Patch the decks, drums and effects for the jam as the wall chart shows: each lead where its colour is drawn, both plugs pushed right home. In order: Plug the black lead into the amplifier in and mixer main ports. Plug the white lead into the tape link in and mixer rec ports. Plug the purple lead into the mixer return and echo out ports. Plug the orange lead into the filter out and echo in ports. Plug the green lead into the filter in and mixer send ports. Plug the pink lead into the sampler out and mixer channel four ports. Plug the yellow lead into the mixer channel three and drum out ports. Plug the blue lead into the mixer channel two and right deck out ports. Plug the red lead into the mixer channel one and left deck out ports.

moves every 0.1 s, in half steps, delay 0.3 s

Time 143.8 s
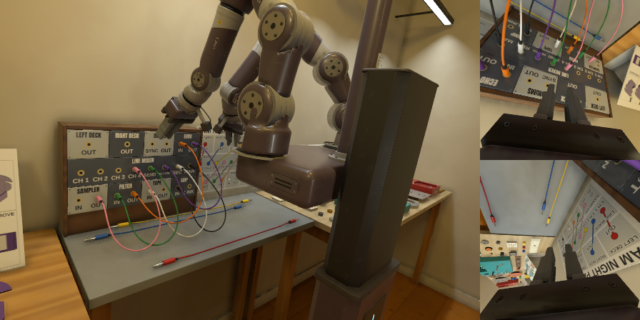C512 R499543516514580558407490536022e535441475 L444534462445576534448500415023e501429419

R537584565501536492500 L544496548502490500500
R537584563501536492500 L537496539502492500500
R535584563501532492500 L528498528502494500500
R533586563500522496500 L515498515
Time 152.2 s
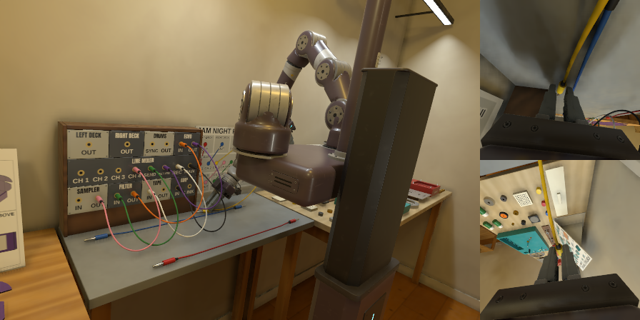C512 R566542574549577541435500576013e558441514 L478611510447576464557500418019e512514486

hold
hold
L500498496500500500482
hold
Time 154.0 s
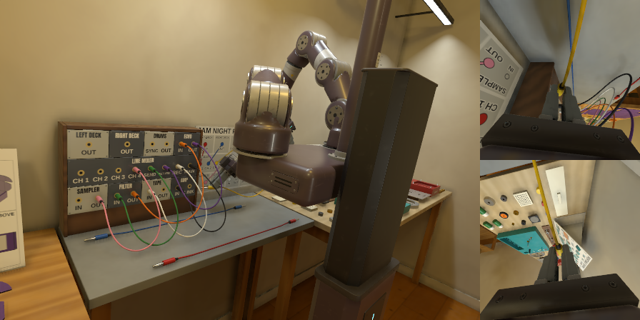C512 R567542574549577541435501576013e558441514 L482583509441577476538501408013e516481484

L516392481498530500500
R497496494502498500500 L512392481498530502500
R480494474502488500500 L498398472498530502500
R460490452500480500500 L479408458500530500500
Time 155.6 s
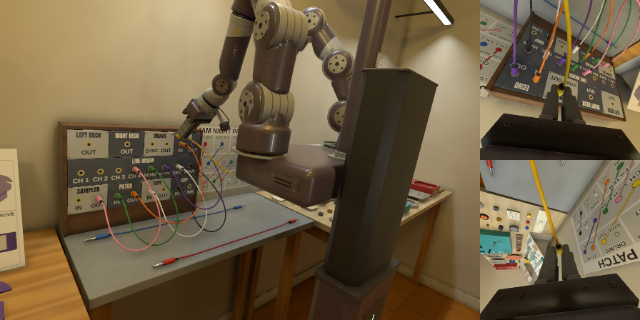C512 R529537537517576563403500525013e550432486 L452533473446576535447501415013e503429424

R440498449498474500500 L442498447498520502500
R434498444498472500500 L438504445498520502500
R427496436500468500500 L431510440498516502500
R422494429500464502500 L429524440500510500500
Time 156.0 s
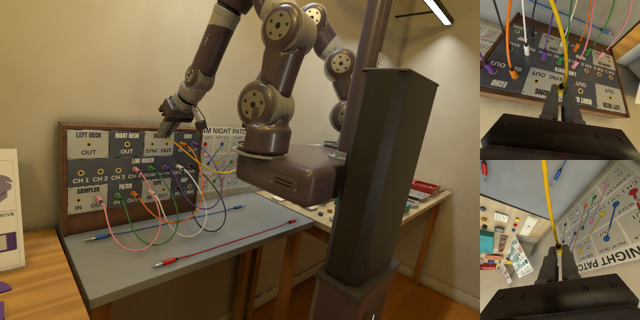C512 R516536527505576565400500507013e548432479 L440533463452576543434501425013e499429418

R420494425498462502500 L444554453
R418494427498462502500 L464582475
R418494427500464500500 L483596493
R420494427500464500500 L494596503
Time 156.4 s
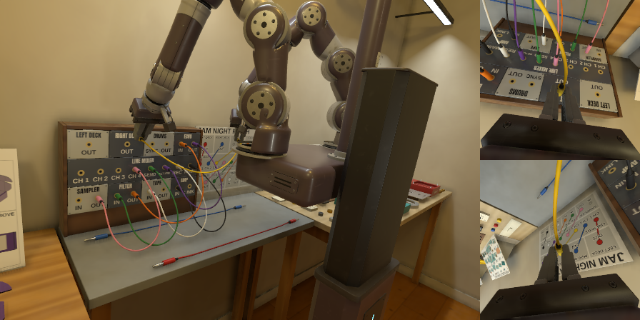C512 R500535514490576564401501483013e545433472 L426536451459577549424501434013e483431415

R420494427498462502500 L498580504
R420494427498462502500 L500556502
R420492425500464502500 L504528500
R426492430500470502500
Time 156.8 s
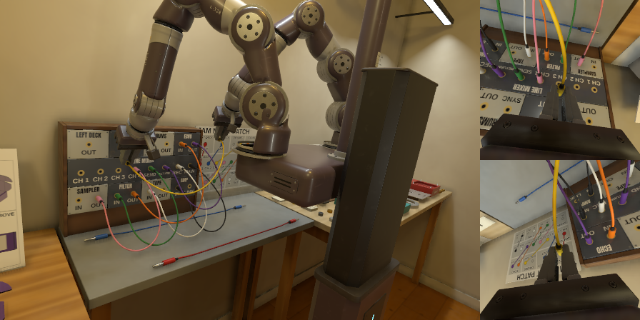C512 R482534498474576559409501458013e541435466 L420556448458577549424501434013e466445416

R441494443500482502500
R459494460
R479496482
R494498496
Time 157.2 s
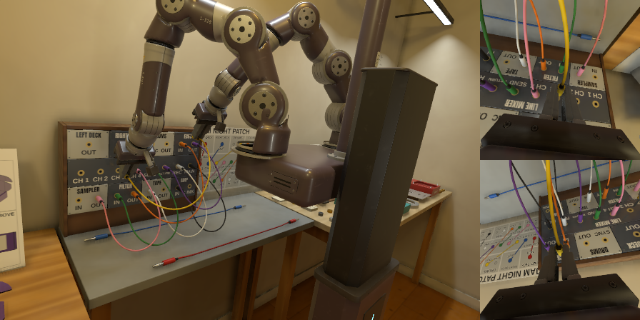C512 R464533482460577550423501437013e536439460 L420564448458577549425500434013e461452417

hold
hold
hold
hold
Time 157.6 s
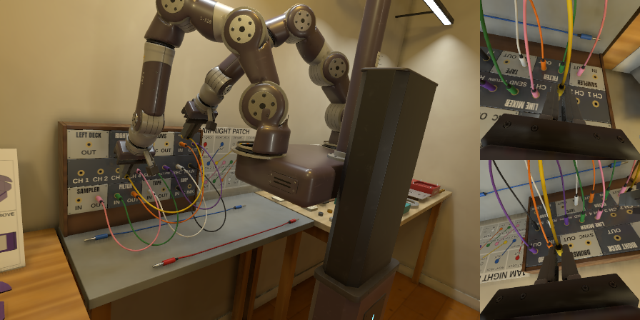C512 R458533477458576549425500434013e533441458 L420564448458577549425500434013e461452417

R504498502 L504498500
R506498502 L506498502
hold
hold
hold
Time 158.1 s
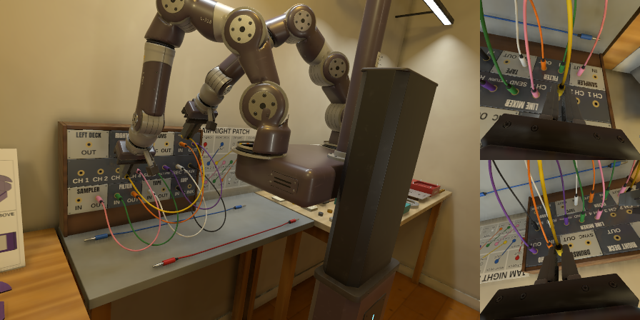C512 R458533477458576549425500434013e533441458 L420564448458577549425500434013e461452417

L498500502
L491500507500498500500
L489498511
L489498515
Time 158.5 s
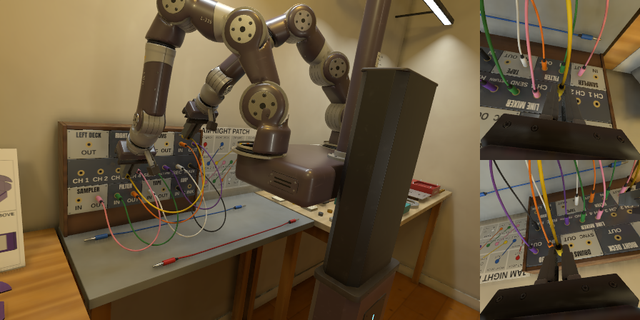C512 R458533478458576549425500434013e533441458 L420564449458577549425500434013e461452417

L491498515
L493498513
hold
hold
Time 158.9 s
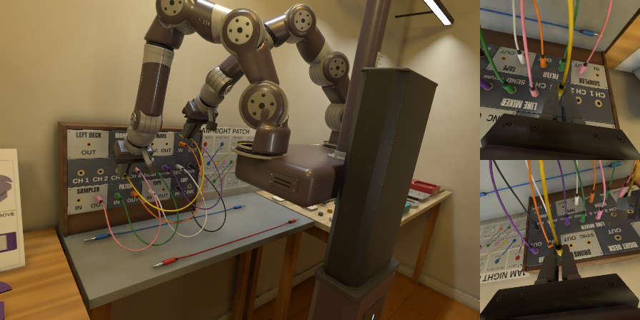C512 R458533478458576549425500434013e533441458 L417565451458577548425500433013e461453419

L502496500
hold
L502498502
L495498508
L489496515
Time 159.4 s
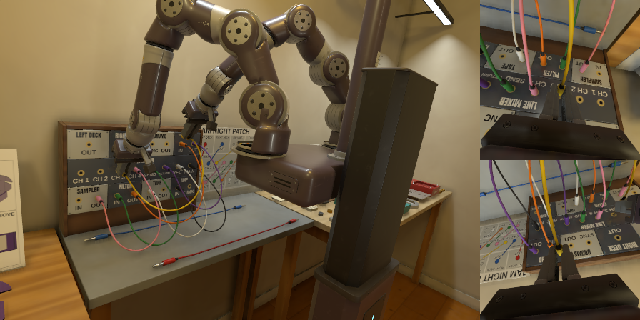C512 R458533478458576549425500434013e533441458 L416565453458577548425501433013e460453420

L484496521
L482498523
L480496524
L478496526
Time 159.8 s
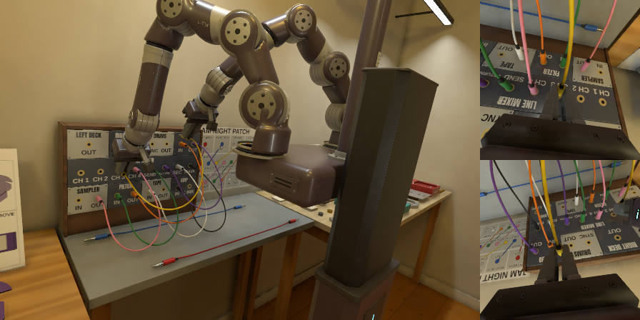C512 R458533477458576549425500434013e533441458 L415565454458577548425501433013e460453421

L484498521
hold
hold
hold
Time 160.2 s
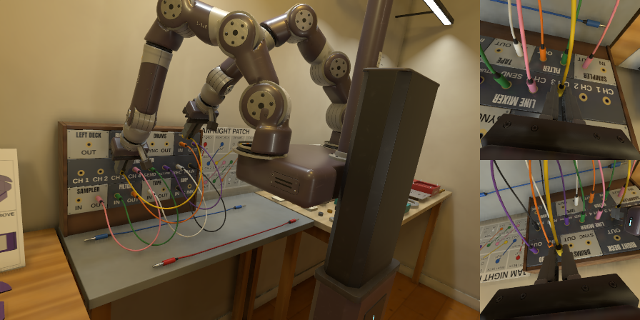C512 R459533477457576549425500434013e533441458 L413565457459578547426501433013e459454424

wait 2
L493496509
L498496504504500504514
L500496504504500502510
R498500500 L506496499
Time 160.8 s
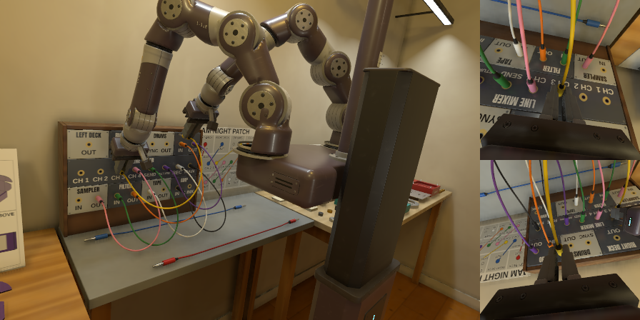C512 R459533477457576549425500434013e534441458 L413565457459578547426501433013e459454424

R481512488 L513472485
R464524479 L522448474
R465538487 L527428466500502502500
R476546500 L529414460
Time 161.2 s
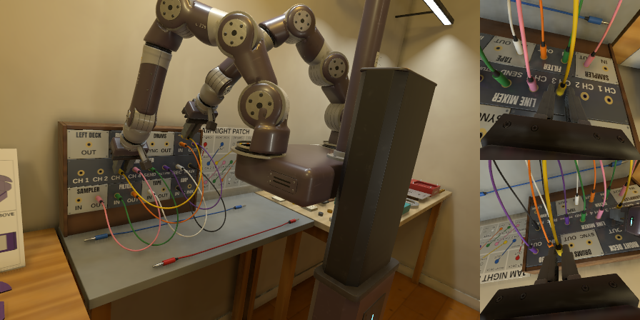C512 R458533478458576549425500434013e533441458 L412564458458577548426501433023e459454423

R492530505 L529410460
R500510504 L529414460
L525428466
R504498500 L518448473500502500500
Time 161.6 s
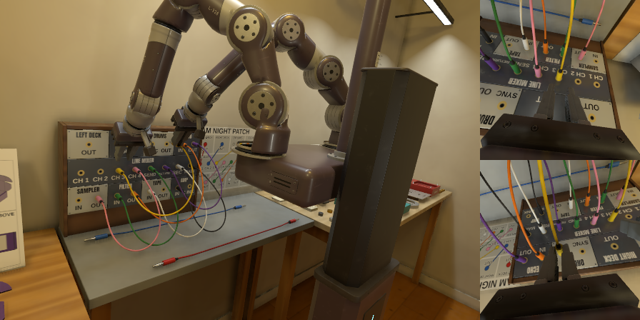C512 R450541476458576549424501435013e526450457 L417550450457576548425500434023e469441417

L509472485
R502498500
L502498500
hold
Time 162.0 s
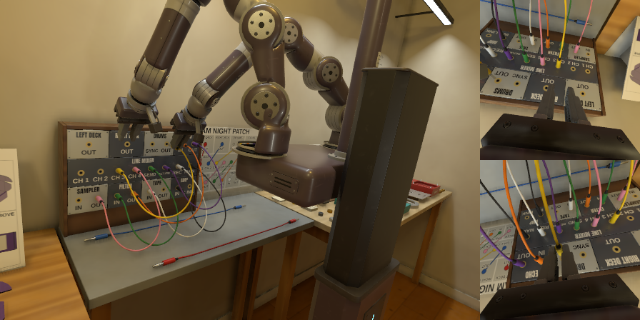C512 R450543476458576549425500434013e525451457 L422535443458576549425500434023e482430411

hold
hold
L504496500
hold
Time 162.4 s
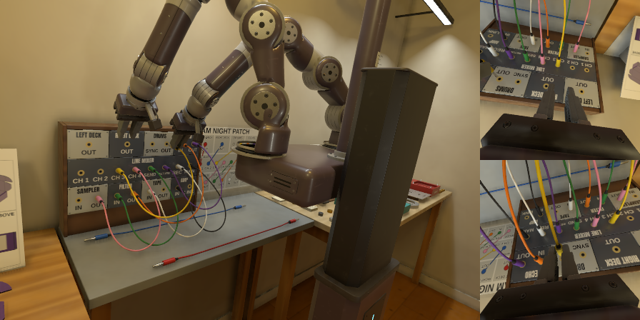C512 R450543476458576549425500434013e525450457 L422534443458576549424501434023e483430410

hold
hold
R499498506
R495498512
R493498513
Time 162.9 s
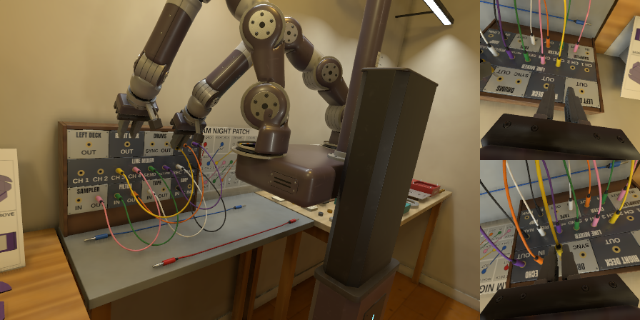C512 R450543476458576549425500434013e525450457 L422533443458577549424501434023e483429410

R491498515
R489498515
R491498511
R496498506
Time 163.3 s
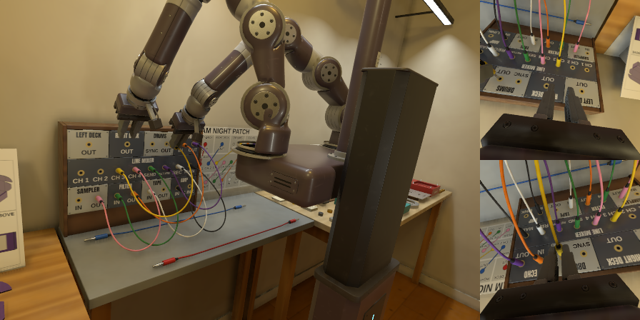C512 R449543478458576549425500434013e524451458 L422533443458576549424501434023e483429410

hold
hold
hold
hold
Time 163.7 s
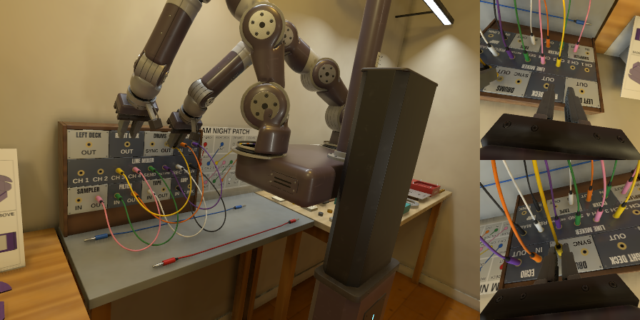C512 R446543481458576549424500435013e523452459 L422533443458577549424501434023e483429410

R495498508
R489498515
R484498521
R482498523
R480496524
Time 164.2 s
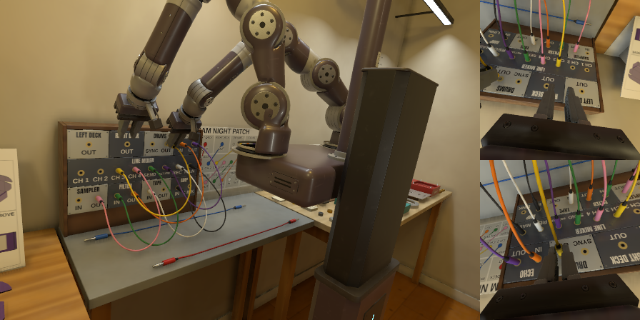C512 R446543482458576549424500434013e523453459 L422533442458576549424501434023e483429410

R478496526
R482498521
hold
hold
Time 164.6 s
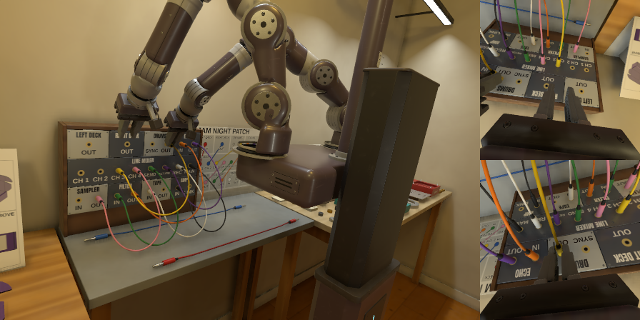C512 R443543485459577548425501434013e521454462 L422533442458576549424501434023e483429410

hold
hold
R493496509
R500494504504502504515
R500494502502502502510
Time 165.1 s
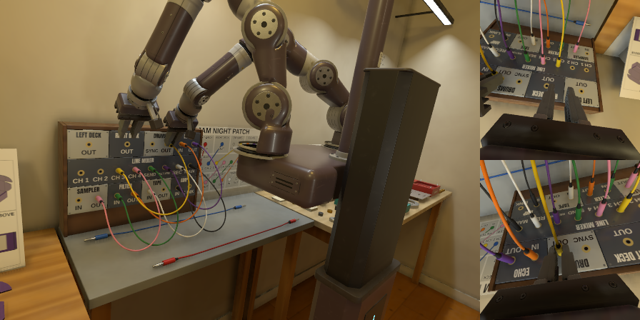C512 R443543485459577548425501434013e521455462 L422533442458576549424501434023e483429410

R502496502502500502500
hold
R508492497
R523474494
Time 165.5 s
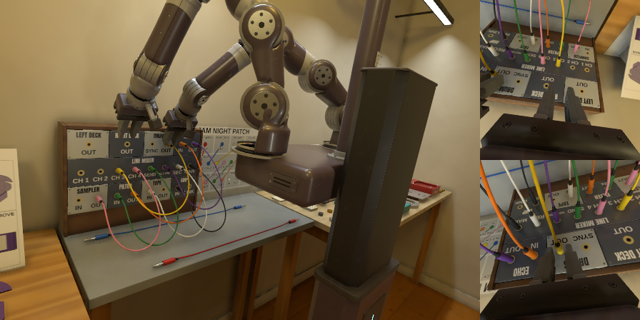C512 R442543486459577549424500435023e521454462 L421534443458577549424501434023e483429411

R541458495
R561458509500508500500
R578468527500518500500
R581482537500528500500
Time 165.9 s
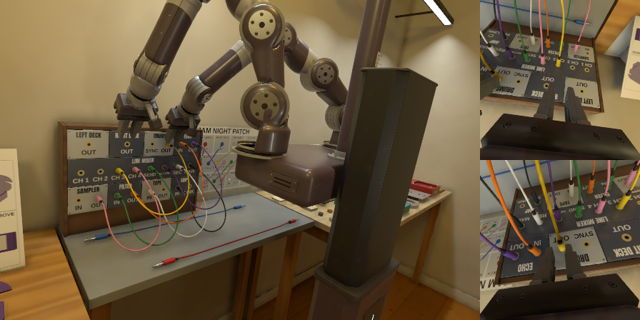C512 R445539485458576549424500435023e523452462 L422533443458577549424501434023e483429410

R579492541500534498500
R577498543500538498500
R577498545500538498500
R577498545500538498500
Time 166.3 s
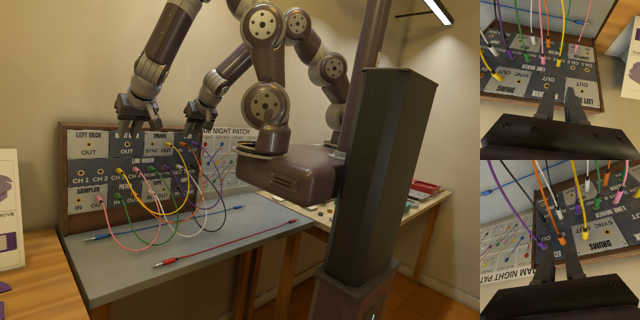C512 R460533490465576555416500446023e532442463 L422533443458576549424501435023e483429410

R577500545500538500500 L506498502
R577504545500538500500 L515498511500496500500
R575508544500540498500 L524498520500492500500
R571520544500540498500 L534496531500490500500
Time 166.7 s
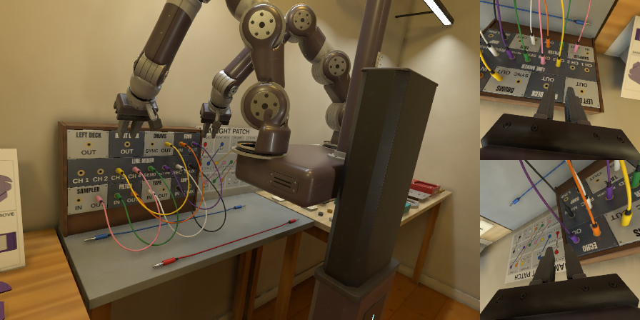C512 R476533499481576562404500471023e535439465 L422533443458576549424501434023e483429410

R565534544500538498500 L541496538500488500500
R555546541500536500500 L545498542500486500500
R545554538500538500500 L547500542500486500500
R535562533500538500500 L547498542500486500500
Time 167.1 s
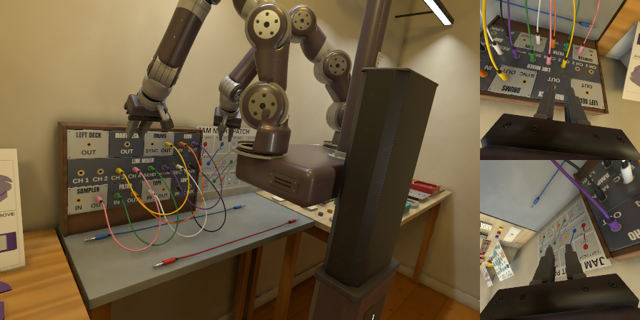C512 R491537508500576565400500499023e537438469 L427533448455577546429500430023e487429413

R528566530500536500500e477528514 L548498544502486500500e535500515
R526570528500536500500 L548500544502486498500e522496520
R522572528500536500500 L548500546502486498500e516496521
R520570528500536500500 L546498546502486498500
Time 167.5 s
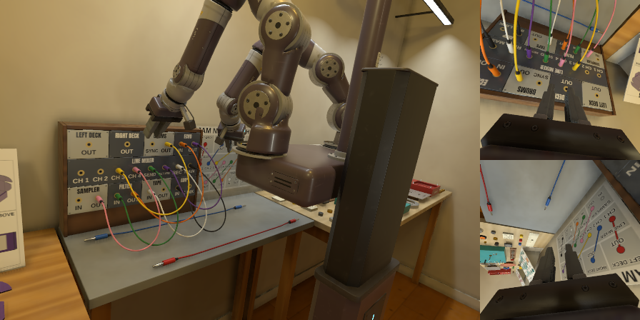C512 R500550516518576562404500527023e529446474 L436533457450576540437499422023e497429416

R522570528500534500500 L546498544502486500500
R522570528500534502500e463562539 L546498544502486500500e505498516
R522570526500534502500 L546498544500486498500
R520572524500532502500 L543498540500486498500
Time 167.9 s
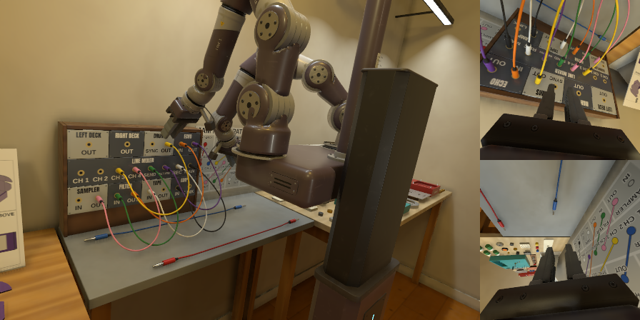C512 R505566522535576555415501553023e520459481 L446533466446577535446500416023e501428421

R518578526500528502500 L537498535500488500500
R516586523502516500500 L530496529502490500500
R512590519 L522498520502494500500
R509578511 L513498509
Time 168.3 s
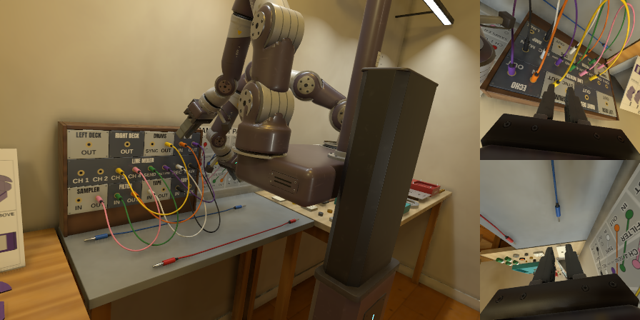C512 R509582528547577544431501572023e514474490 L455533475442577528456500410023e504428428

R506558504500498502500
R502532500
hold
hold
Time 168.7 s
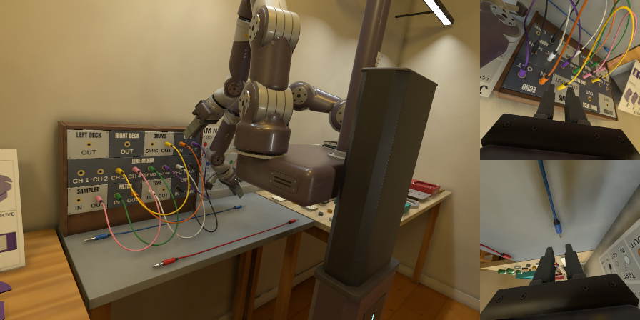C512 R512600531550576542435501576023e511492495 L459533479441576526459500409023e506428432

hold
hold
hold
L502500498
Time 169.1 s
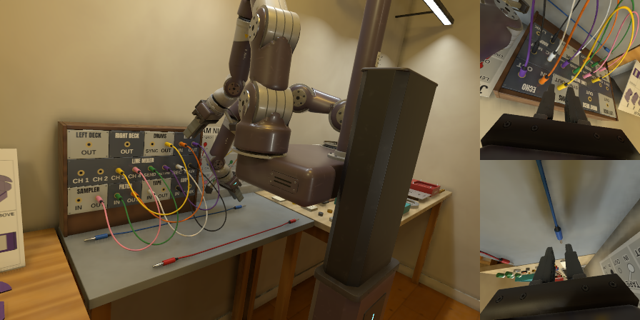C512 R512603531549576542434500575023e511496495 L459533478441576526459500409023e506428432

hold
hold
hold
hold
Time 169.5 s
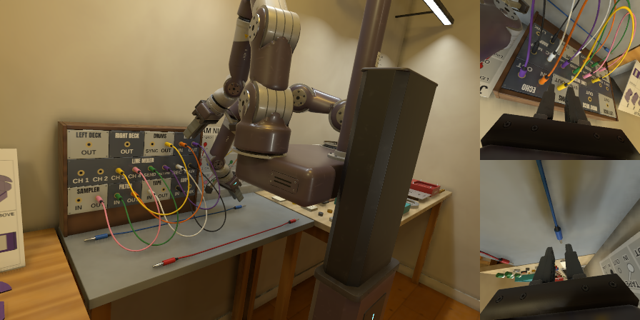C512 R512603531549576542434500575023e511495495 L459534478441576526459500409023e506428432

hold
hold
hold
hold
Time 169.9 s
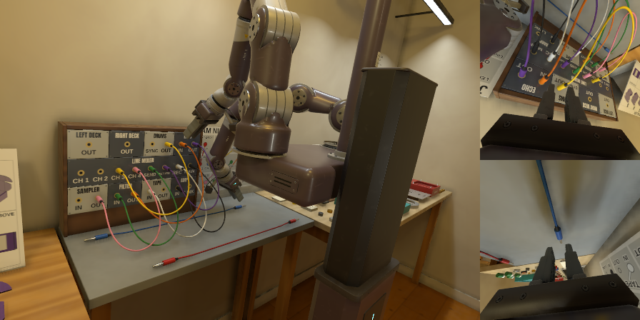C512 R512603531549576542434500575023e511495495 L459534478441576526459500409023e506428432

R502514500
R500526500
R502530500500502500500
R502530500
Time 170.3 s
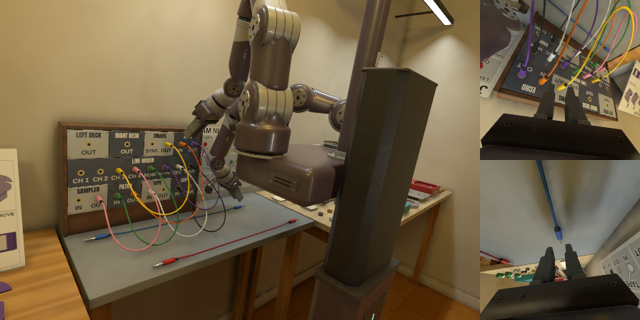C512 R512603531549576542434500575023e511495495 L459533478441576526459500409023e506428432

R502526500
R502518498
R502508498
hold
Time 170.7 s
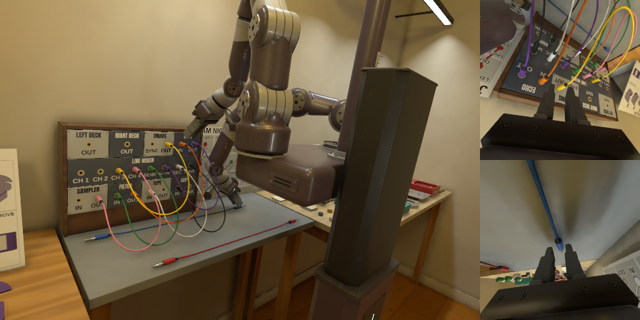C512 R512610532550576542435501576023e511502496 L459534478441576526459500409023e506428432

hold
R500500500500500502478
hold
R502498500
hold
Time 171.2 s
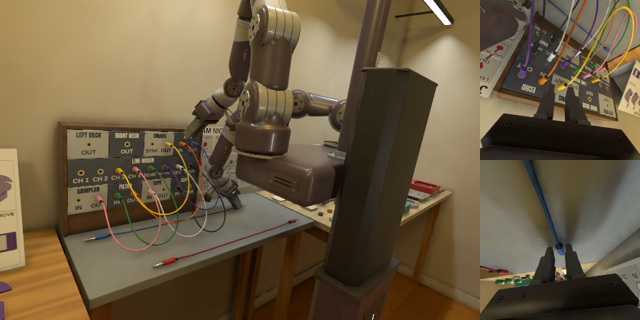C512 R512612532549576542435500576023e511505496 L459534478441576526459500409023e506428432

R502498498
hold
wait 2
R511468507
R527438514
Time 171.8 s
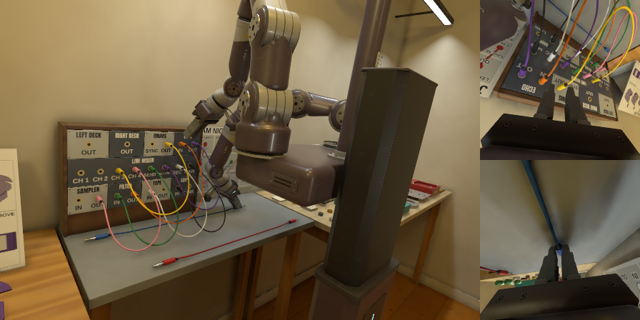C512 R512612532549577542435500576013e511505496 L459534478441576526459500409023e506428432

R548424522 L502498498
R568422528500500498500
R576422530
R580422531
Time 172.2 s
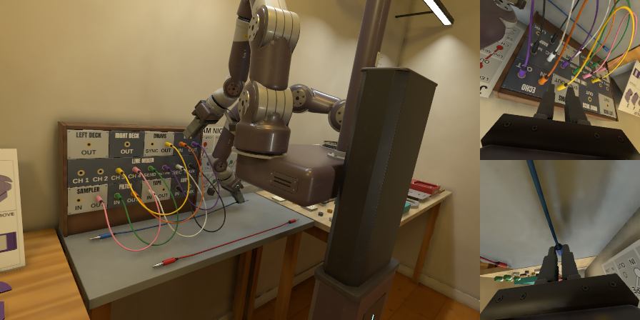C512 R515604534548577542434500575013e512497497 L459534478441576526459500409023e506428432

R580422531
R580422531
R580422529
R580422529 L506498502500498500500
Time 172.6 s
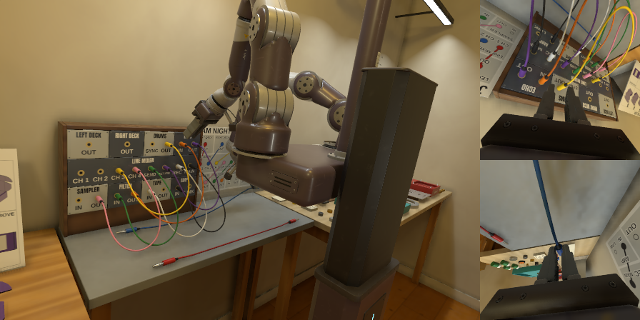C512 R531587540548577542434500575013e519478504 L459534478441576526459500409023e506428432

R580424529 L525498518500488500500
R578424531 L547498538500478500500
R578424533 L568498556500470500500
R580424531 L581500563500466500500
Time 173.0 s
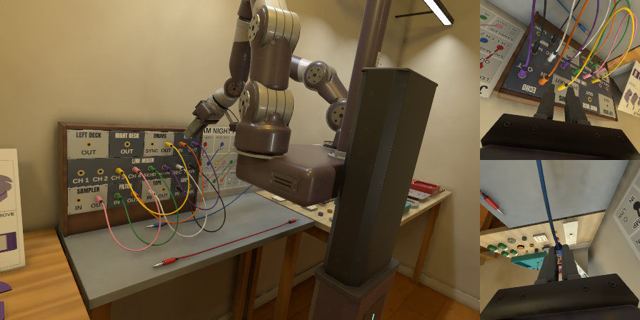C512 R548570546548577542434500575013e532461509 L460534479441577525461500408023e506428432

R580424531 L583512563500464498500
R576426528 L577530559502462498500
R562436521 L561562543502462498500
R547450516 L538588527500464498500
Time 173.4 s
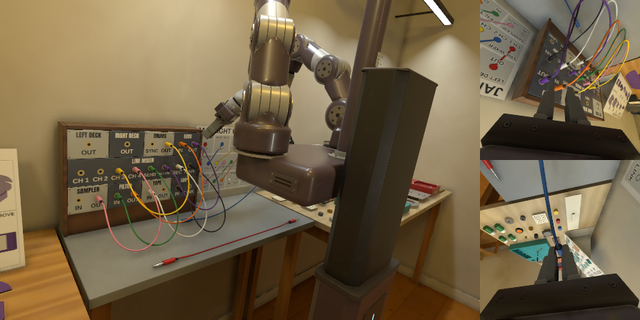C512 R564554553548577542434500575013e549446510 L475534491436576510483500401023e513431444

R523472508 L515604509500464498500
R506490501 L500610498502462500500
L493612491502462500500
L493610489502464498500
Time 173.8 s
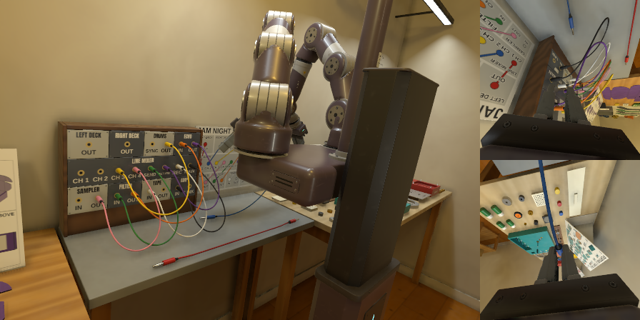C512 R577543558548577542434500575013e563436507 L487549500436576492512499401023e520444463

L495610490502464498500
L495610492502468500500
L495610494502480500500
L494606496
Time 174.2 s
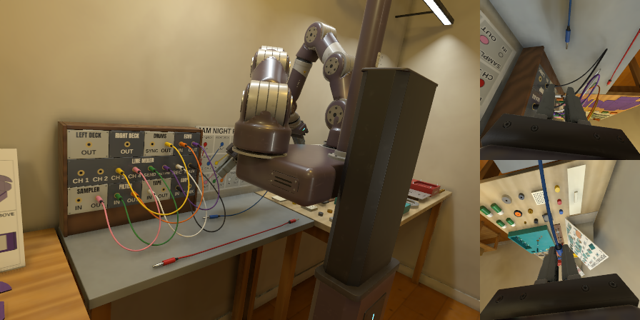C512 R577542558549577542435500576013e563435506 L487573498441576474540499408023e520465478

L494590498
R500496496 L496568498
L496536498
L496512498
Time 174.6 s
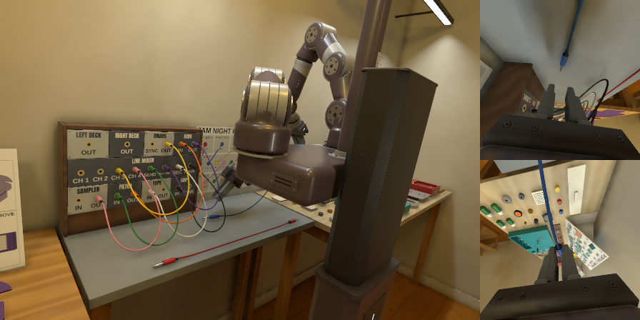C512 R577542558549577542435500576013e563435506 L486596497445576466551499414023e518488485

hold
hold
hold
hold
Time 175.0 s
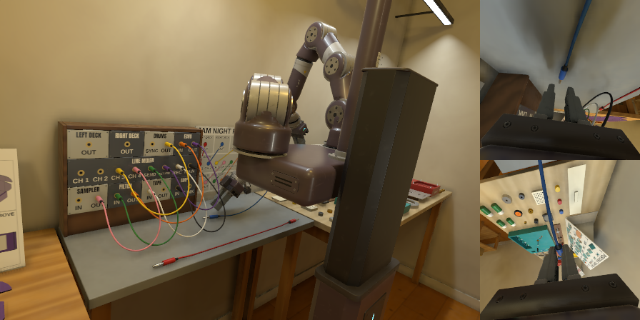C512 R577542558549577542435500576013e563435506 L486603497444576467551500414023e518497486

R498498496 L498498496
L496498496
R498498496
R498498496
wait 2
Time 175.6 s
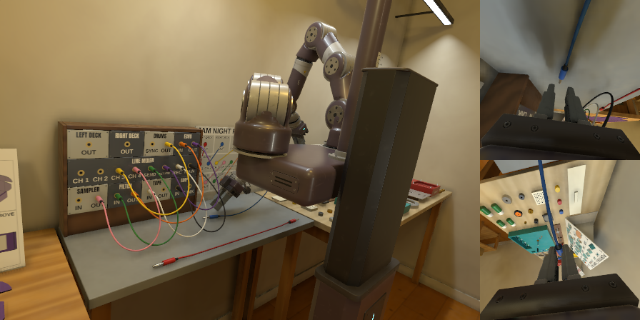C512 R577542558549577542435500576013e563435506 L485603497445576467551500414023e517496486

L506512501500502500500
L510524501
L508530499502502500500
L504530498
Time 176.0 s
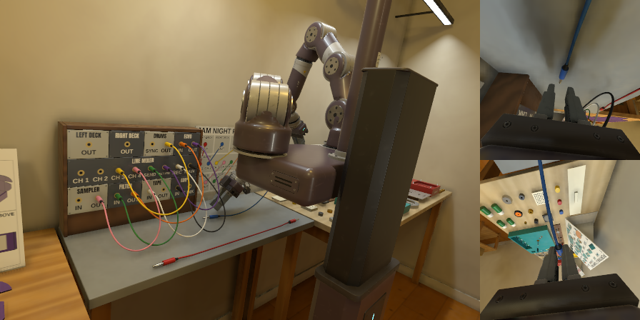C512 R577542558549577542435500576013e563435506 L485604497444576467551500414023e517496486

L500526498
L500518498
L500510498
hold
